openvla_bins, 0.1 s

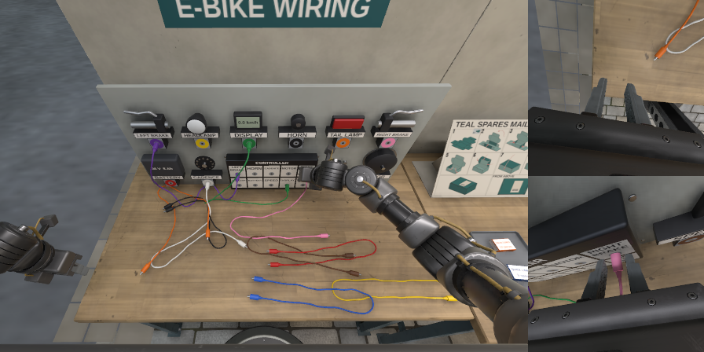R 153 0 855, -15 0 99, 98 11 15, 28. L -490 246 626, 1 54 84, 99 8 -7, 28. Base. Head 0 52. Camera 1594, 0 -62 -78

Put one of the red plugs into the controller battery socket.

128 132 114 126 129 132 66 128 128 128 128 128 128 64 128 128 128 128 128
